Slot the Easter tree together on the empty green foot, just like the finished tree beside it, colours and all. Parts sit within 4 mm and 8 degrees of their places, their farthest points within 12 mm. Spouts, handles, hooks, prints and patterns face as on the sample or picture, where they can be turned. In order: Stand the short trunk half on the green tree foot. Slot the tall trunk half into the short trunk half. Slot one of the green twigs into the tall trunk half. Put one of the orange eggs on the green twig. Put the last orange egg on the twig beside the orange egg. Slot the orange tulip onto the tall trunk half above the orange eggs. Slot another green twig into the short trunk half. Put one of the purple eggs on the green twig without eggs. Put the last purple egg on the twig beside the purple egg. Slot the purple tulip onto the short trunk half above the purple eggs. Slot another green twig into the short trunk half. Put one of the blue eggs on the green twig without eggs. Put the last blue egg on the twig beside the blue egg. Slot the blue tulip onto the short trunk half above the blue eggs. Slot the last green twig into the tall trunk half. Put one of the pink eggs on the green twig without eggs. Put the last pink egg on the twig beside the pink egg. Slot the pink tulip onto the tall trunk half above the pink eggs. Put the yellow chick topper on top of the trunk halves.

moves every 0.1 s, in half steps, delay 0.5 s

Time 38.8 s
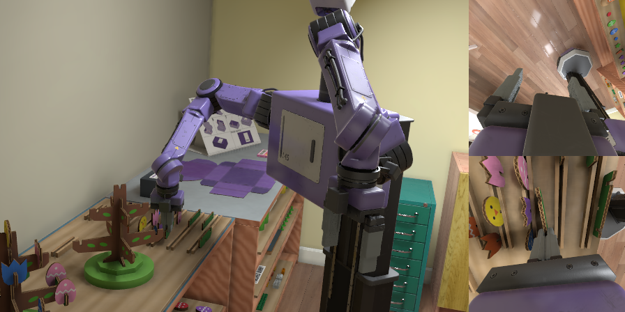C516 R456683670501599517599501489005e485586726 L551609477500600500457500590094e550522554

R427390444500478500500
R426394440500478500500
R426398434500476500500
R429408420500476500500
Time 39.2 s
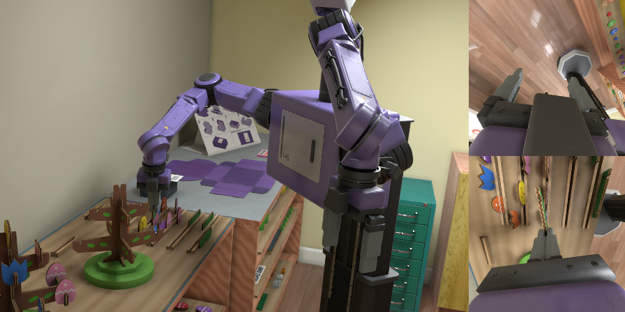C516 R445664662501599517600500497005e482581723 L551609477500600500457500590094e550522554

R432420408500476502500
R436438393500476502500
R440454383498476502500
R449476372498478502500
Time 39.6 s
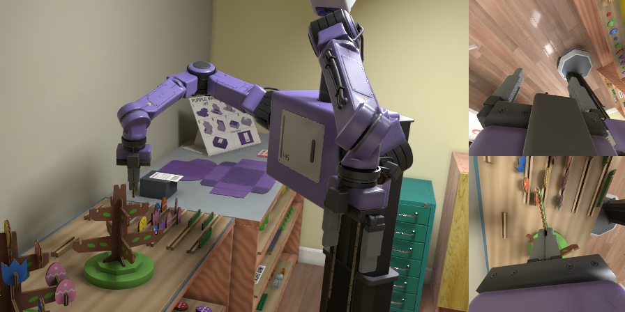C516 R431643651498599517599500511005e475570713 L551609477500600500457500590094e550522554

R457498371500480502500
R466518387500484502500
R472532410498488502500
R480542437498490502500
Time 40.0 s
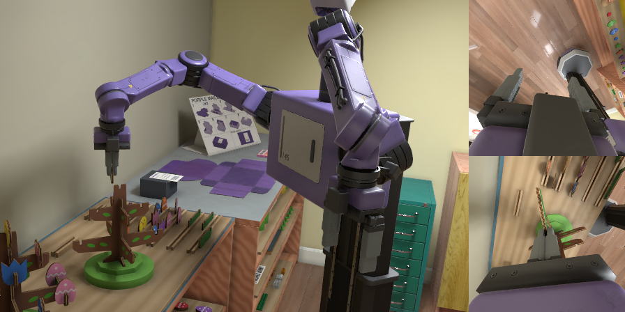C516 R418628633496598517596499527005e468561695 L551609477500600500457500590094e549522554

R484548455500492502500
R489552469500494502500
R490556477500496502500
R492558483500496500500
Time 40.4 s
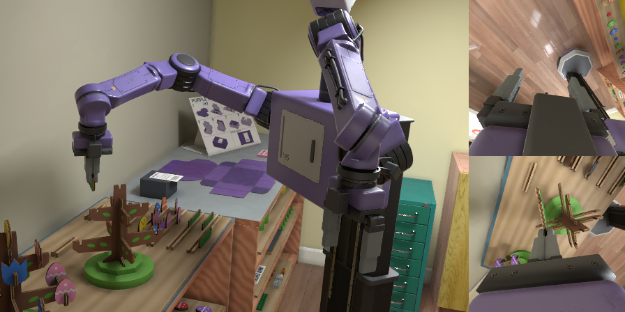C516 R411628610494598516592499538005e463561671 L551609477500600500457500590094e550522554

R495560488500496500500
R497560494
R500560498
R500560500500498500500
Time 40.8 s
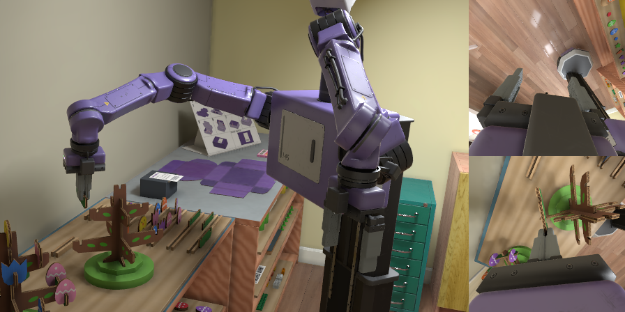C516 R408637601492598516590500543005e462567659 L551609477500600500457500590094e550522554

R500554502
R500540502
R500524500
R500510500
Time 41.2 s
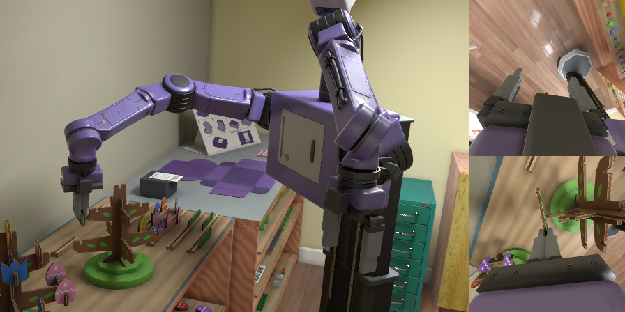C516 R407648599492598516589500545005e461574655 L551609477500600500457500590094e550522554

R500504500
hold
hold
hold
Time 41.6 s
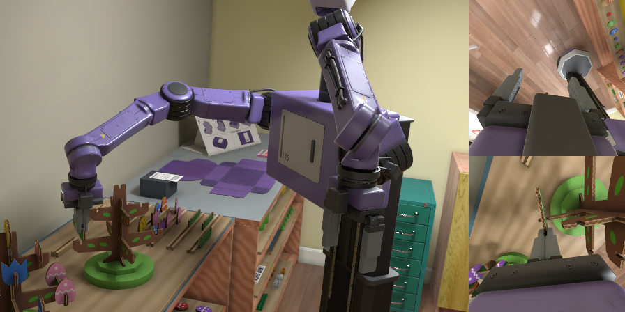C516 R407658599492598516589500545005e460579654 L551609477500600500457500590094e550522554

R502508500
R504516502498500502500
R504520502
R500518502
R500516500
R500516498
